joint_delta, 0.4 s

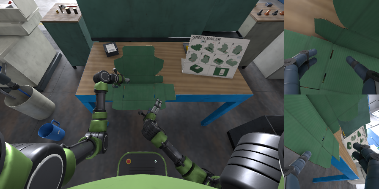R joints -45 -20 119 -27 -68 80, 458 -82 880, 92 -31 -24, 9 -45 89, 99, tips 0 -59 146, 12 58 147, -12 58 147. L joints 1 13 98 43 -80 99, 640 151 885, 40 -5 -92, 21 -97 14, 69, tips 0 43 145, 12 -42 146, -12 -42 146. Torso joints 606. Base. Head 0 58. Camera 101 0 1597, 53 0 -85, 0 -100 0

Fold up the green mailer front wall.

R405502403350501386501t500500500i500500500m500500500 L438526452454481406501t500500500i500500500m500500500 B500500500 E500500
